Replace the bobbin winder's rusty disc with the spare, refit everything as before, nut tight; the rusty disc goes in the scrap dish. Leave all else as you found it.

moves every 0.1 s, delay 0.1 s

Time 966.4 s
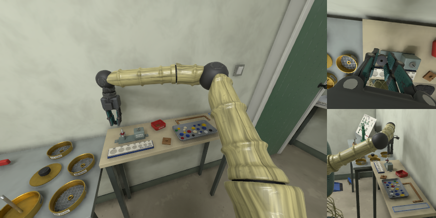C527 R433586379500600500598500519025e554523370

R513502492500460500500e514513505
R512502492500462499500e512513505
R511503492500464499500e510513505
R508505494500472499500e508511504
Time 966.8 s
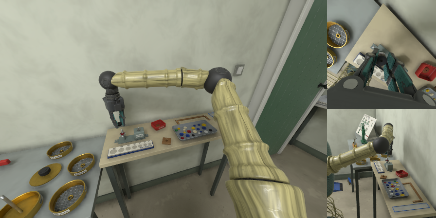C527 R439587376500600501571500570025e559528373

R506506496500482500500
R503504498499491500500
R500501499
hold
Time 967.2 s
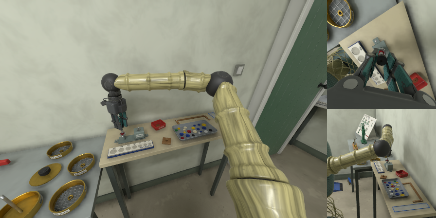C527 R442588374500600500546500589025e562532374

hold
hold
R500502499
R500504499
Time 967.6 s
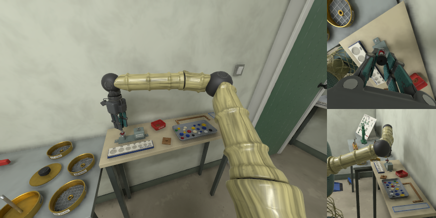C527 R442589374500600500546500589025e562532374

R500504499
R500504500
R500504500501499500500
R499503500
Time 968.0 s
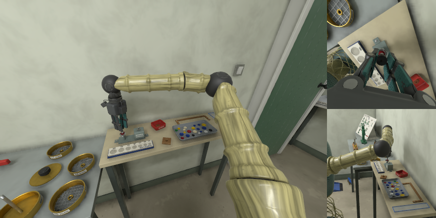C527 R442591374500600500546500589025e562532374

R499502500500500500500
R500503500
hold
R500502500
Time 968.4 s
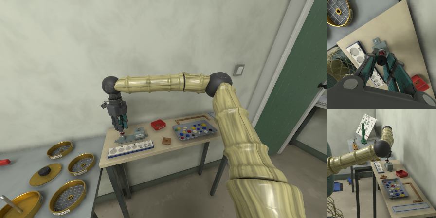C527 R442592374500600500546500589025e562532374

hold
hold
R500501500500522500500e500495498
R500501500500543500500
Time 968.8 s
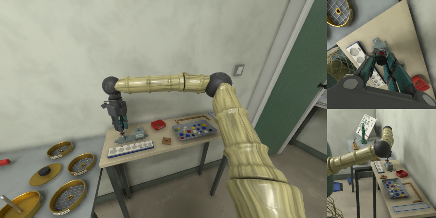C527 R442592374500600500549500587025e562533374

R500501500500552500500e499484493
R500500500500554500500
R500500500500555500500e499483492
R501500501500555501500
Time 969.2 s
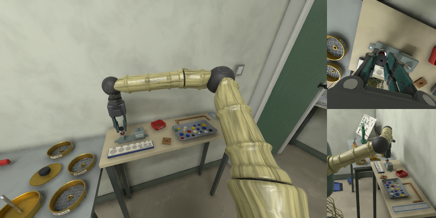C527 R441592374500600500596500527025e562526371

R501500501500554501500e499481490
R501500501500554500500
R501500501500555500500e497480489
R501500501500555500500
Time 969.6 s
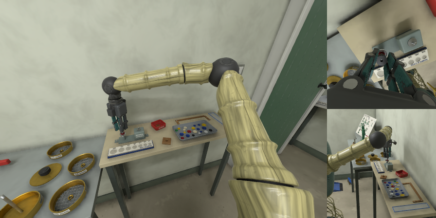C527 R441592374500600500586500449025e561518367

R502500501500554500500e496478487
R502500501500555500500
R502500501500555500500e494477484
R502500500500555499500
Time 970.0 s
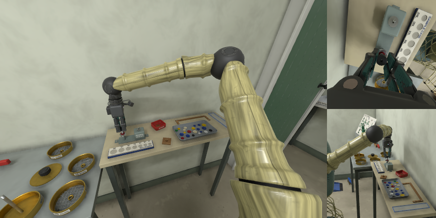C527 R441592374499600500522500402025e559509362

R502500500500556499500e490475482
R502500500500556500500
R502500500500557500500e488474479
R502500500499558500500
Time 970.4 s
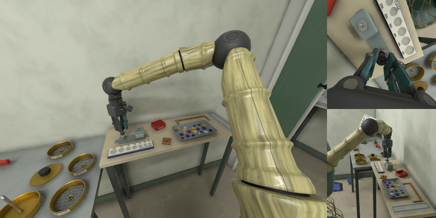C527 R441593374499600501442500419025e555498354

R502500500499559500500e483473473
R501500500499560500500
R501499500500560499500e477473469
R501499500500559499500
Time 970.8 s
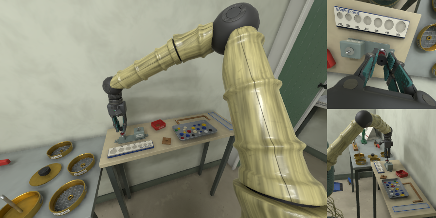C527 R442592374499600500400499493025e548487343

R501499500500560500500e473474466
R501499500500560500500
R501499500500560500500e467478462
R501499501500546500500
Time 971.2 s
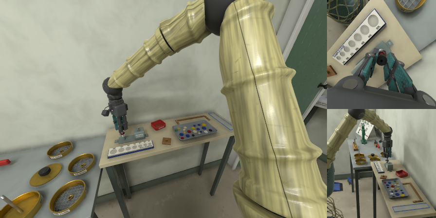C527 R442593374499600500432500574025e537476329

R501499501500522499500
hold
hold
R500500500500500500500
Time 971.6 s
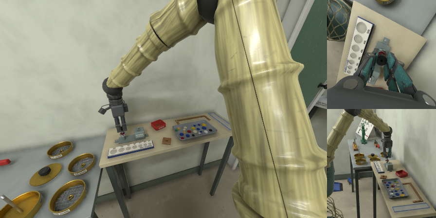C527 R442592374500600500458500591025e530472321

hold
hold
hold
R500500500500500500500
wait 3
R500500500500500500515
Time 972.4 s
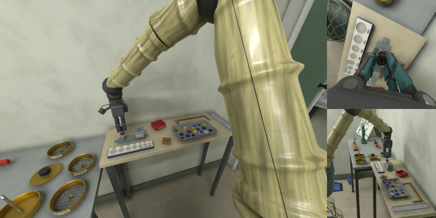C527 R442592374500600500459500591025e530472320

hold
hold
hold
hold
